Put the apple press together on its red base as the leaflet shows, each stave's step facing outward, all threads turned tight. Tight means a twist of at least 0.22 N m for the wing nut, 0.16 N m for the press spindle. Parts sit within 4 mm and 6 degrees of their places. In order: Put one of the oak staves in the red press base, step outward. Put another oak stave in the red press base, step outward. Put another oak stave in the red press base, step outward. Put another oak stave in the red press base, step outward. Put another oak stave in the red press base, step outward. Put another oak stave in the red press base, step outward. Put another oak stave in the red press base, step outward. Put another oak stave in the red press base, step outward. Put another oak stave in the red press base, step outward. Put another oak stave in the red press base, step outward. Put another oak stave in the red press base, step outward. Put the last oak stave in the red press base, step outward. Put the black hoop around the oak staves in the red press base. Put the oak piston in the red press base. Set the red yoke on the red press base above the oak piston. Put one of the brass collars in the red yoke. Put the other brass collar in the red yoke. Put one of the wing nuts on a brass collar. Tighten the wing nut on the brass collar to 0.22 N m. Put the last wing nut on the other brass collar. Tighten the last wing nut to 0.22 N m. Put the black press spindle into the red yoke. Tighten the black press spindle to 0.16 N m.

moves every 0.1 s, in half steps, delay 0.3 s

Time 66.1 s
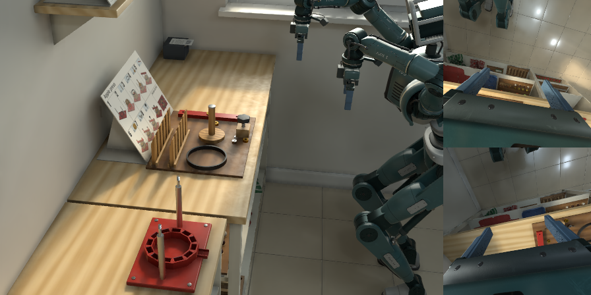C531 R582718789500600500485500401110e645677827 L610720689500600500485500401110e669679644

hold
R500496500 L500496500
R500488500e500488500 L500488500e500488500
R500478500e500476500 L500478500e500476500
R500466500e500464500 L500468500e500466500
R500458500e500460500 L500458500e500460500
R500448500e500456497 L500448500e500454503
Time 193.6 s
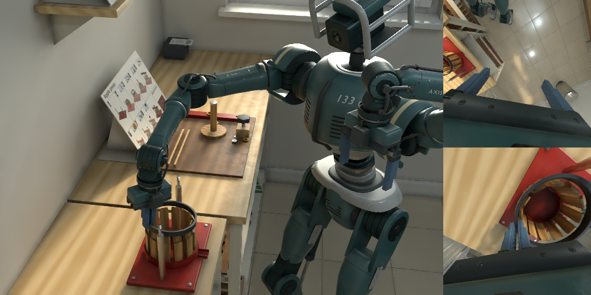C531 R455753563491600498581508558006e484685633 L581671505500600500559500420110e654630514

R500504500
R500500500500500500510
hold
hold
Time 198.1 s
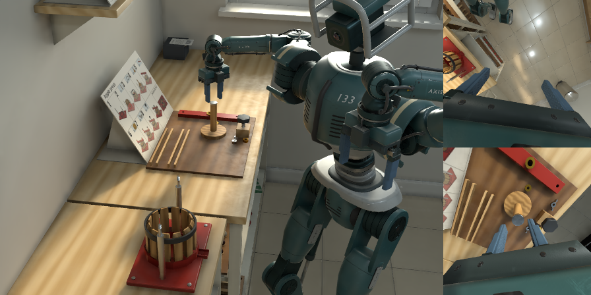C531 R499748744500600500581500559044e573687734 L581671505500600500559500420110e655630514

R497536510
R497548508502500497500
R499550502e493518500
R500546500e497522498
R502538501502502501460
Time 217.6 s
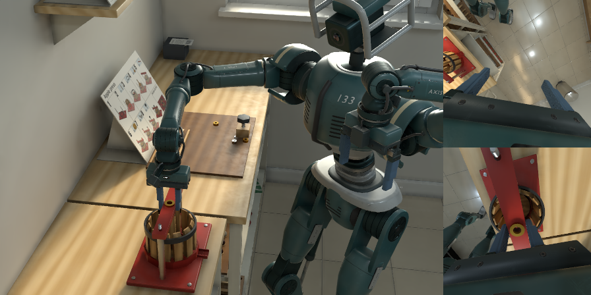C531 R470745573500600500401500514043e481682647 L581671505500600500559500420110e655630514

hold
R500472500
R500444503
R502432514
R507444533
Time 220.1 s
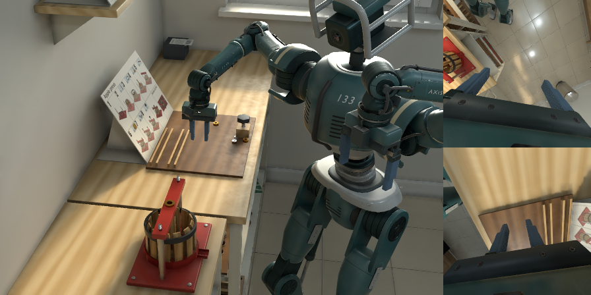C531 R488754686499600499401500515036e545679735 L581671505500600500559500420110e654631514

R520526629
R522528630e541500499
R519528630e531510499
R519528630502502501500e518514499
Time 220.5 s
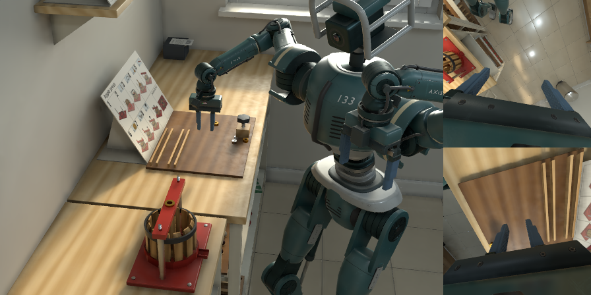C531 R493760714500600499401500515036e560677736 L581671505500600500559500420110e654630514

R520526629e512520501
R520526626e500524500
R517536606e490528500
R512544580e479536501
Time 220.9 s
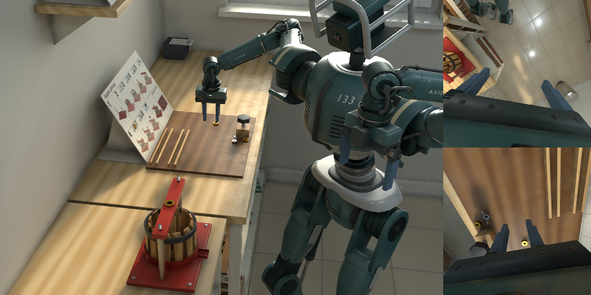C531 R497766741499600500401500516036e565680736 L581671505500600500559500420110e654630514

R506546545
R501544518
R499530502
R498514499
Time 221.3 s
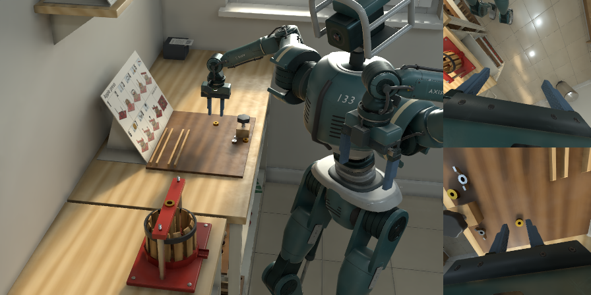C531 R501774762499600499401500516036e562686736 L581671505500600500559500420110e655630514

R500504500
hold
hold
hold
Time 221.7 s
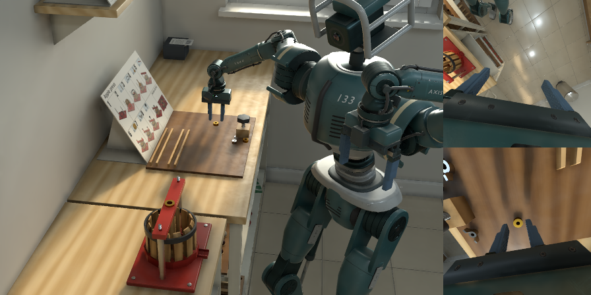C531 R501779763499600500401499516036e561688736 L581671505500600500559500420110e655630514

hold
R499512502499500502500
R499524504498498503500
R499526504
R500522503
hold
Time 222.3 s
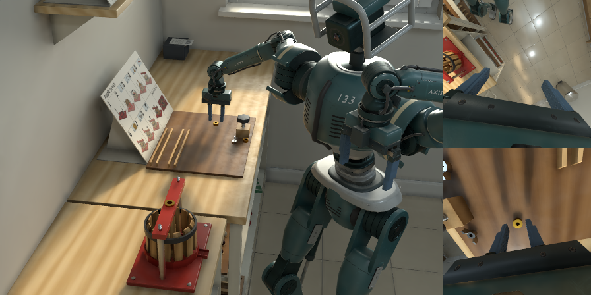C531 R501782763498600499401498516036e560690735 L581671505500600500559500420110e655630514

R500504500
hold
R500500500500500500464
hold
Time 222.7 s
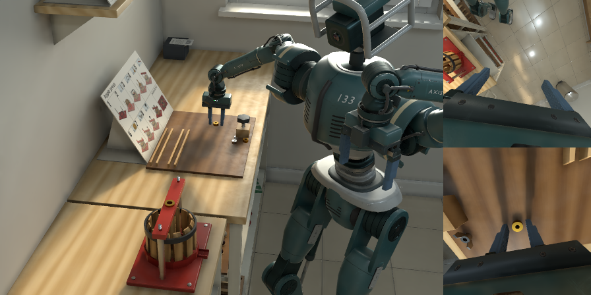C531 R501785763498600499401498515036e559691735 L581671505500600500559500420110e655630514

hold
hold
hold
hold
hold
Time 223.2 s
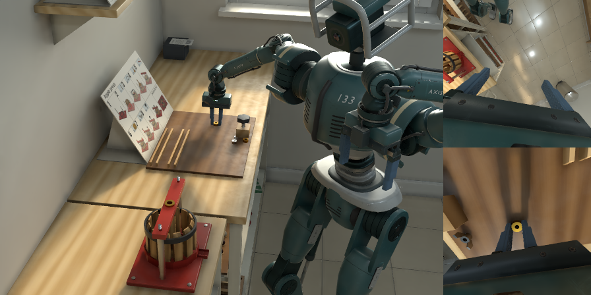C531 R501785763498600499401498515020e559691735 L581671505500600500559500420110e655630514

hold
R500474497
R499448489e520474503
R495440461
R489448431
R483458401
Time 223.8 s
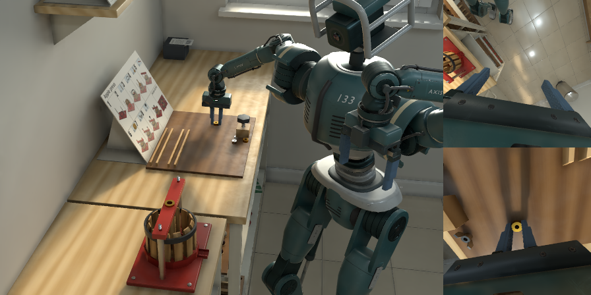C531 R501781763498600499401498515019e561688736 L581671505500600500559500420110e654630514

R483464381e504470501
R482466373e499480502
R480466371e486484499
R480468371e472486501
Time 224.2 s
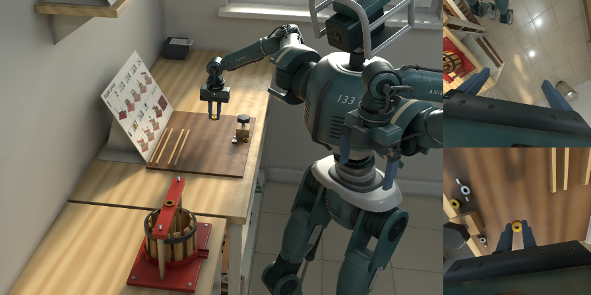C531 R498771747498600500401498515019e565680736 L581671505500600500559500420110e654630514

R480468371e462494501
R480468371e450502500
R480468371e437508497
R480466371e426506494
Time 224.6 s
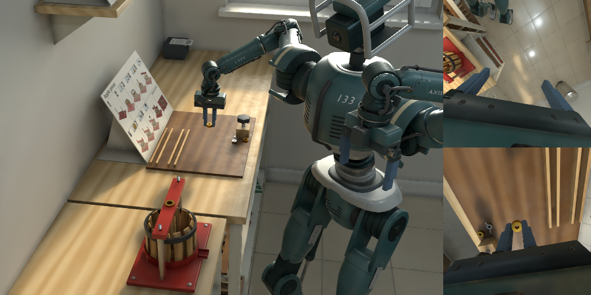C531 R494763719498600500401498515019e560677736 L581671505500600500559500420110e654630514

R479466373e413510489
R482468373500502497500e399514483
R480466371
R480468371500500500500
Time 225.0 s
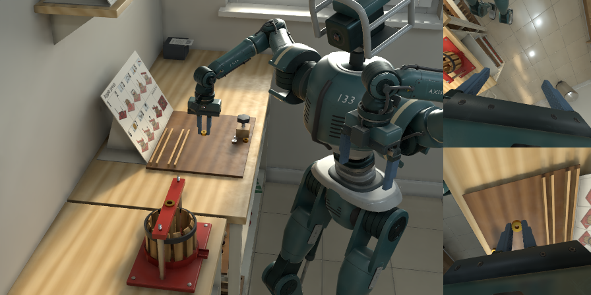C531 R489756692498600499401498515019e545679735 L581671505500600500559500420110e655630514

R479466373
R482466373
R482466373
R480468371
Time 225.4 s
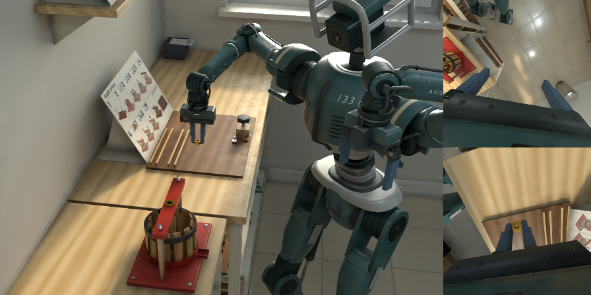C531 R485749665499600500401499516019e520681726 L581671505500600500559500420110e655630514

R478466370
R480466371e414484389 Le498500499
R482468373
R480466374500500500500
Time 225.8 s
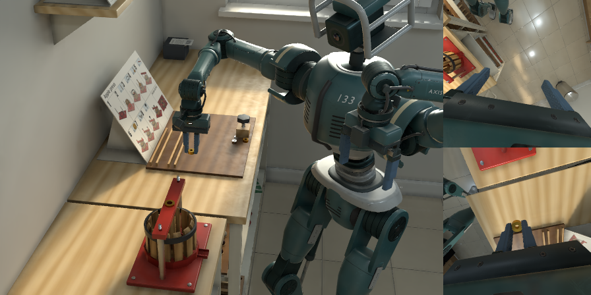C531 R481742638499600500401499516019e497680707 L581671505500600500559500420110e655630514

R480468371
R480466371
R480466371
R480466371e488480375
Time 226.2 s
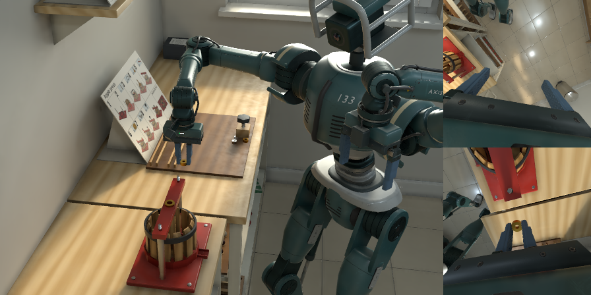C531 R476735611499600500401499516019e483677681 L581671505500600500559500420110e655630514

R480466371e500476372
R479466373
R480468374500500500500
R480468379
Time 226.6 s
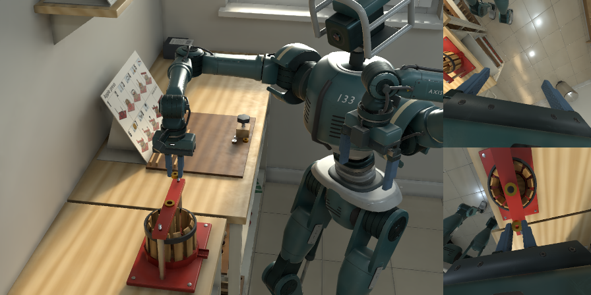C531 R472728583500600501401500516019e480673654 L581671505500600499559500420110e655630514

R481474387
R484496412
R489520439
R490540470
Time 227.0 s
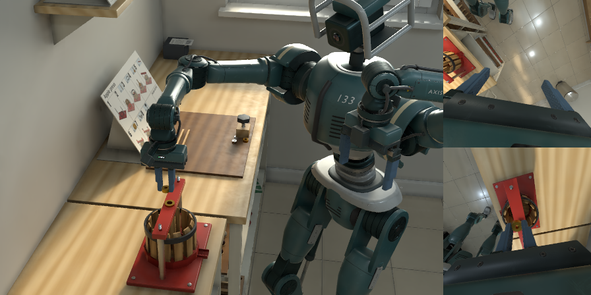C531 R468721557501600501401500516019e488670625 L581671505500600500559500420110e654630514

R493544490
R496532499
R499516502
hold
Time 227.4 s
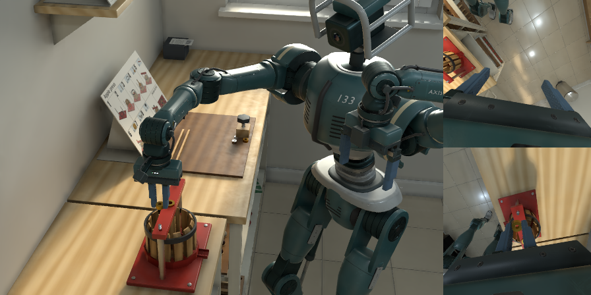C531 R466725546500600501401500516019e493674615 L581671505500600500559500420110e654630514

hold
hold
hold
hold
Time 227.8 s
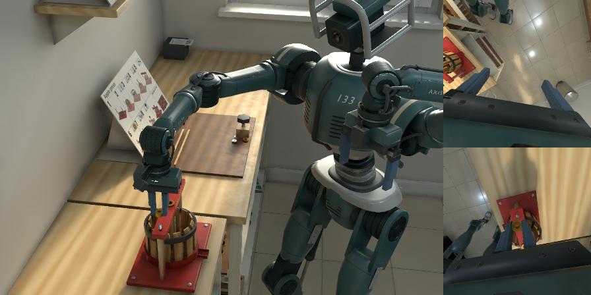C531 R466729546500600500401500516019e493675615 L581671505500600500559500420110e655630514

R498502499
R497506500498500503500
R499510502
R499512502498500503500
R500512500
R500510500
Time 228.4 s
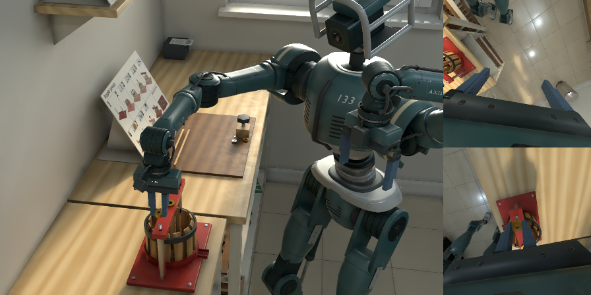C531 R465730546498600499401498516019e492675617 L581671505500600500559500420110e655630514

R500510500
R500510500
R500510500
R500510500
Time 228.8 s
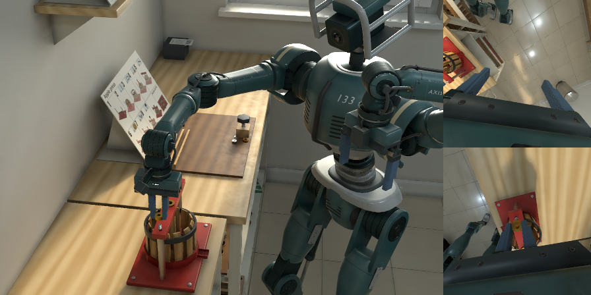C531 R465732546497600499401498516019e492677617 L581671505500600500559500420110e655630514

R500512500
R500512500
R500512500
R501510498
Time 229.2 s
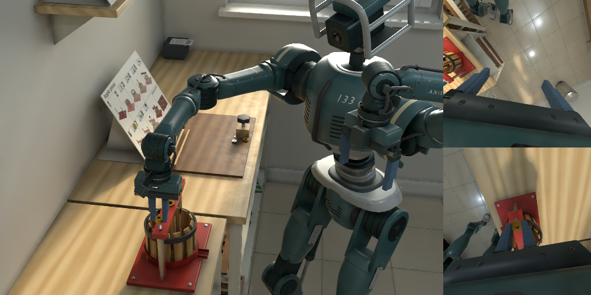C531 R465735546497600499401498516019e492678617 L581671505500600500559500420110e655630514

R500510500
R500510500
R500510500
R500510500
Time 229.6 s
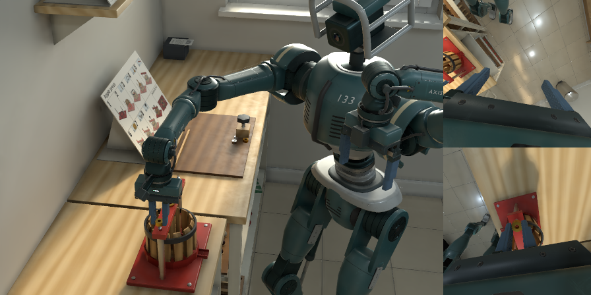C531 R466737546497600499401498516019e492679617 L581671505500600500559500420110e655630514

R500512500
R500512500
R500512500
R500510500
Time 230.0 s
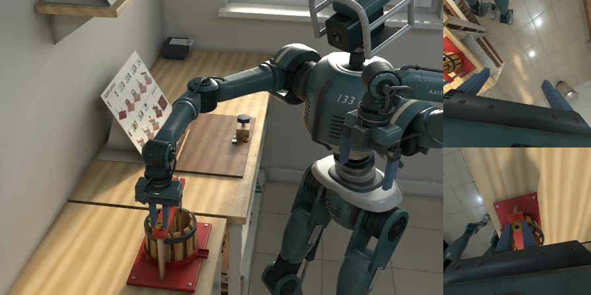C531 R465739546497600499401498516019e492680617 L581671505500600500559500420110e655630514

R500508500
R500506500
R500504500500500500517
hold
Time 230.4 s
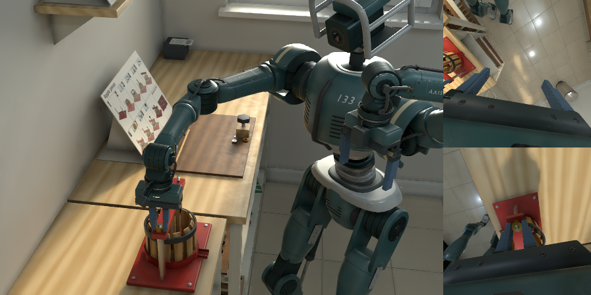C531 R465741546497600499401498516019e492681617 L581671505500600500559500420110e654630514

hold
hold
hold
hold
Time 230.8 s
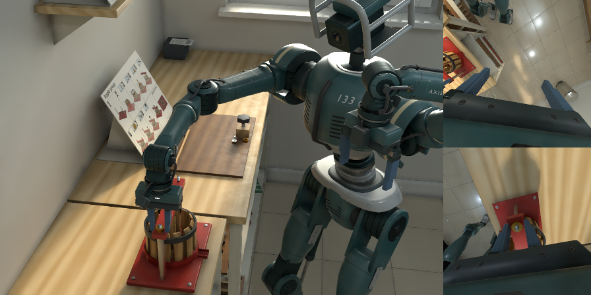C531 R465742546497600499401498516037e492681617 L581671505500600500559500420110e655630514

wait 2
R500480500
R500460500
R500444500
R500446500
R500464500
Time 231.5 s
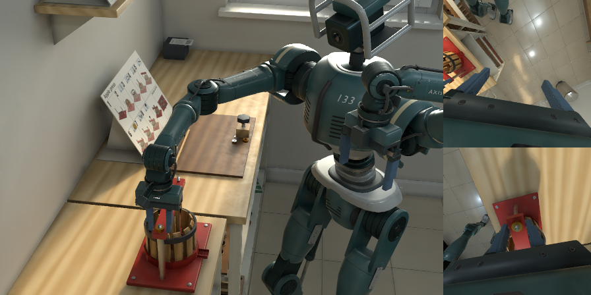C531 R465739546497600499401498516036e492679617 L581671505500600500559500420110e654630514

R500488500
hold
hold
hold
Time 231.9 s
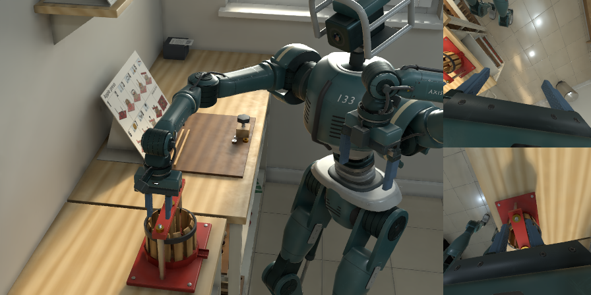C531 R466730546497600499401498516036e492676617 L581671505500600500559500420110e655630514

B503504494
B509511485
B516519474
B522525465
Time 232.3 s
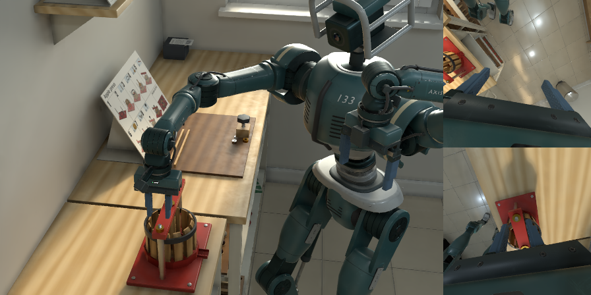C531 R465730546497600499401498516036e492676617 L581671505500600500559500419110e654630513

B526529458
B528531455
B528531455
B526530457
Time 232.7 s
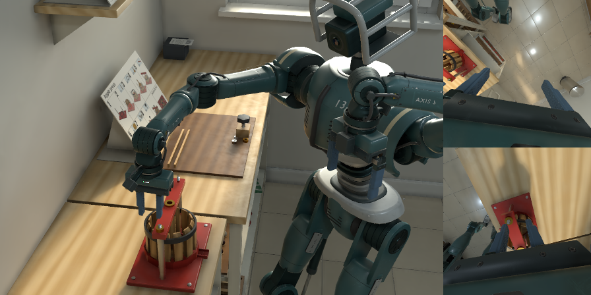C531 R457730547497600499403498526036e491676615 L568671495500600500551500414110e642630496

B523526462
B518520470
B512513480
B505506491
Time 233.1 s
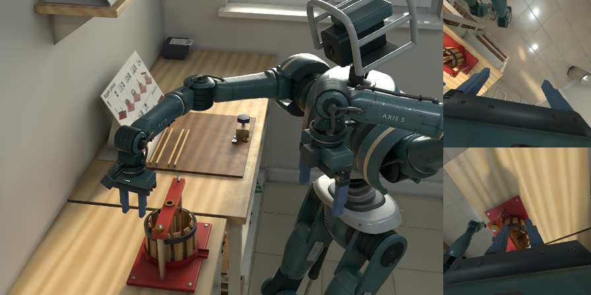C531 R447730548497600499407498538036e489676612 L551671483500600500540500408110e624630475

hold
hold
hold
hold
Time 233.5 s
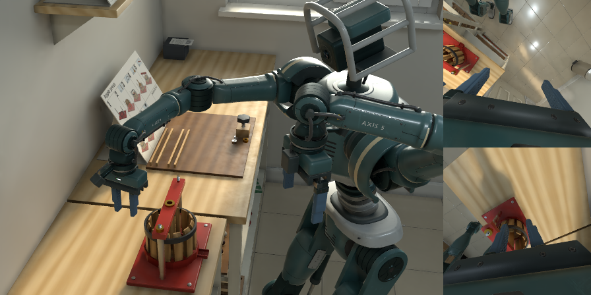C531 R444730550497600500409498541036e489676611 L545671480500600500536500407110e618630469

hold
hold
hold
R502472504
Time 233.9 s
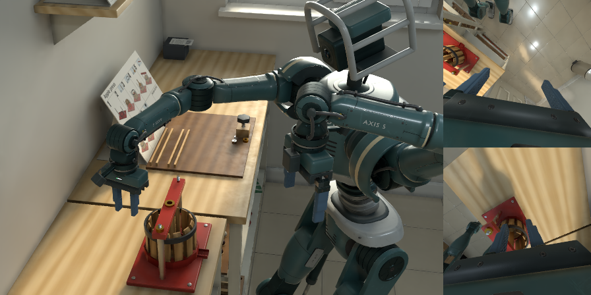C531 R444730550497600500409498541036e489676612 L545671480500600500536500407110e619630470

R506446512
R516438535500498500500
R527454561
R539484590500496500500
R550514609501496498500
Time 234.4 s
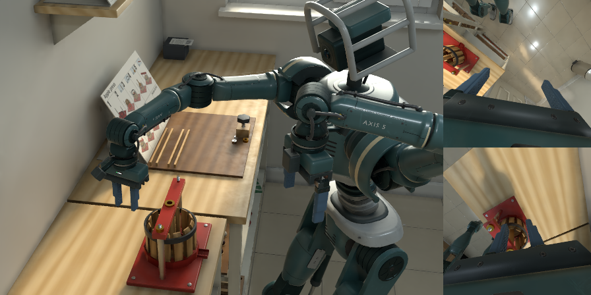C531 R445723551497600499409498541036e488671616 L545671480500600500536500407110e619630469

R555530620500496497500
R556536621500494497500
R556536621501494498500
R556536621501494498500
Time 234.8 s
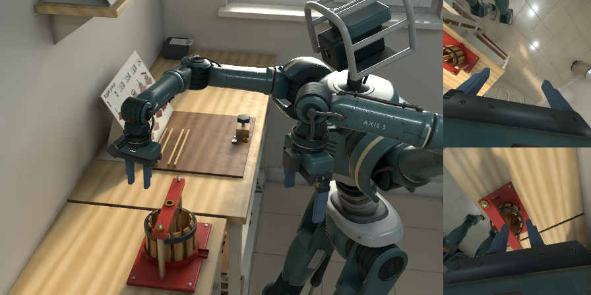C531 R454721571497600499408497539036e486671643 L545671480500600500536500407110e619630469

R556536621
R558536622502496497500
R558536622502494497500
R556538621500494497500
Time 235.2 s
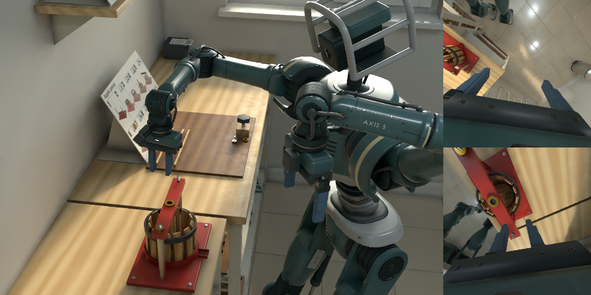C531 R466729596497600499406497535036e494675670 L545671480500600500536500407110e619630469

R556538621500494497500
R556536621501494498500
R556534621501496498500
R556534621501496498500
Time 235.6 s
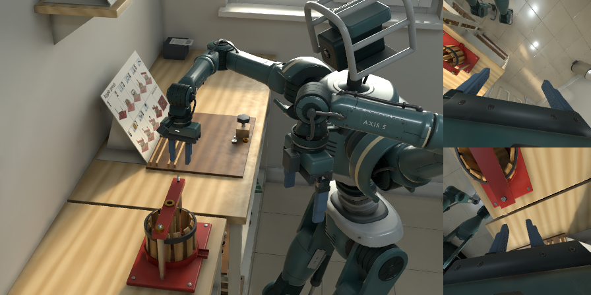C531 R478736622498600499405498531036e512679693 L545671480500600500536500407110e619630469

R556534618501494498500
R556534618501494498500e635504540 Le500500500
R556534618501496498500e636506526
R555534620501496498500
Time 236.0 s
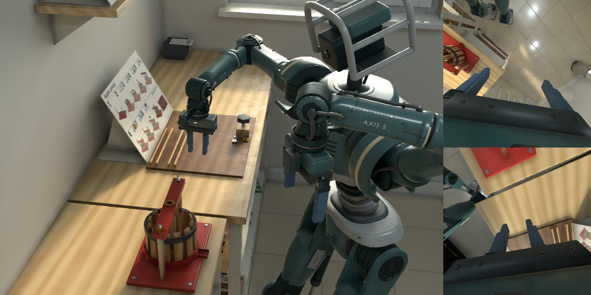C531 R490743647498600499404499528036e539680708 L545671480500600500536500407110e619630469

R556534621501494498500
R555534620501494498500
R555534620e595492487
R555534620501496498500e585498484
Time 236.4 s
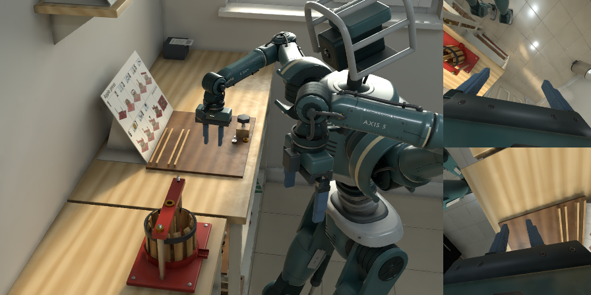C531 R502751672499600499403499524036e567680712 L545671480500600500536500407110e619630469

R556534618500494500500
R555534620502494501500
R555534620503494500500e544500486
R553534616501494498500e527510491
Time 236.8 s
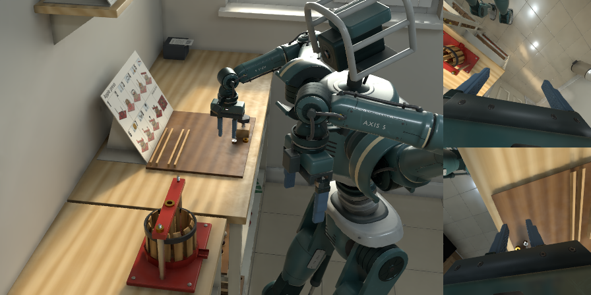C531 R514758698500600499402500521036e585678709 L545671480500600500536500407110e619630469

R546540598e512514497
R534548577500496500500e501518498
R519552545e493522502
R507546518503498500500e490522503
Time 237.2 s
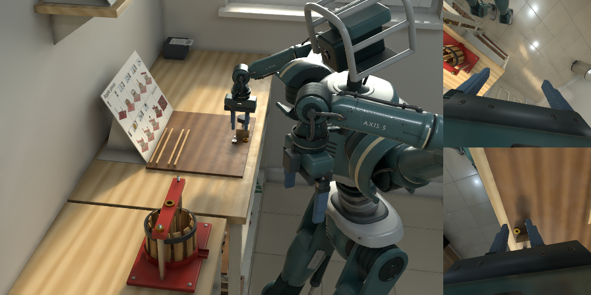C531 R525766722500600499401500517036e591680706 L545671480500600500536500407110e619630469

R500530503503500500500e490512503
R500514500
hold
R500500500
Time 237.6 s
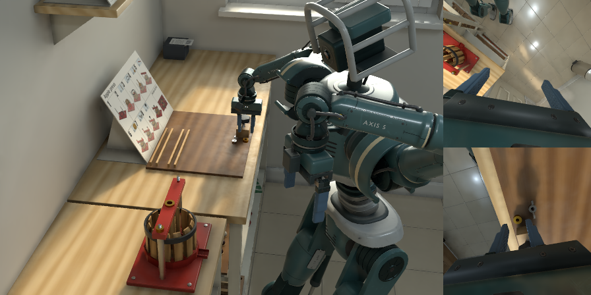C531 R529776730500600500401500515036e590684707 L545671480500600500536500407110e619630469

hold
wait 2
R500516503499500502500
R502534507499500504500
R501540506
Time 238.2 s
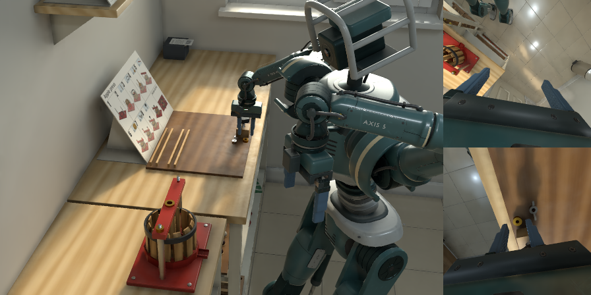C531 R529777730500600500401500516036e589684707 L545671480500600500536500407110e619630469

R500532503
R500518500
hold
hold
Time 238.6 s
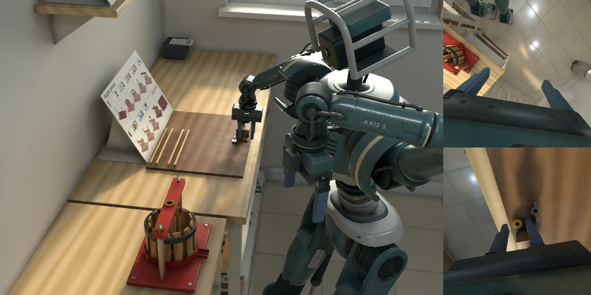C531 R529783731498600500401498516036e588687707 L545671480500600500536500407110e619630469

R500500500500500500464
hold
hold
hold
